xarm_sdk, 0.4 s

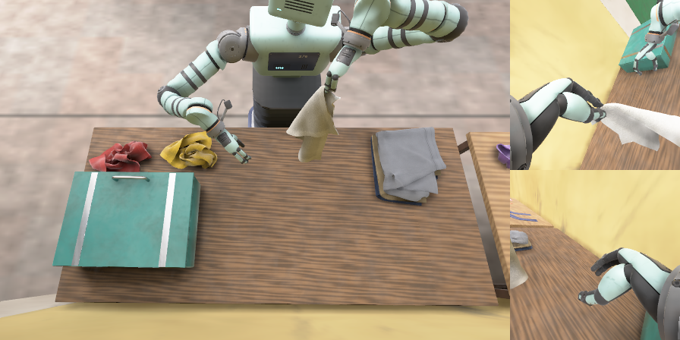R 503 -177 271, -2 52 -85, 91 36 19, 43, tips 13 11 104, 18 67 105, 4 68 105. L 417 63 502, 18 -2 -98, -84 52 -17, 0, tips 14 -33 105, 18 -45 106, 4 -30 101. Base. Camera 872 -132 1135, -33 -1 -94, -1 100 -1
right.set_servo_cartesian([502.9, -177.0, 270.9, 167.4, -29.0, 117.5])
right.set_gripper_position(458)
right.move_thumb(12.6, 11.5, 104.2)
right.move_index(17.6, 67.4, 105.1)
right.move_middle(3.7, 67.5, 105.2)
left.set_servo_cartesian([416.9, 63.0, 501.8, -170.3, 4.5, -120.8])
left.set_gripper_position(0)
left.move_thumb(13.7, -33.1, 105.1)
left.move_index(18.3, -45.5, 106.4)
left.move_middle(4.5, -29.9, 100.8)
base.move(0.0, 0.0, 0.0)

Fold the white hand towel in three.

right.set_servo_cartesian([497.8, -183.0, 265.9, 167.0, -24.9, 120.3])
right.set_gripper_position(460)
right.move_thumb(12.7, 11.4, 104.3)
right.move_index(17.6, 67.6, 105.1)
right.move_middle(3.7, 67.7, 105.3)
left.set_servo_cartesian([402.2, 57.4, 502.6, -172.9, 5.1, -128.7])
left.move_thumb(17.8, -68.5, 84.5)
left.move_index(15.2, -19.7, 92.8)
left.move_middle(4.5, -27.0, 98.8)
base.move(0.0, 0.1, 0.0)
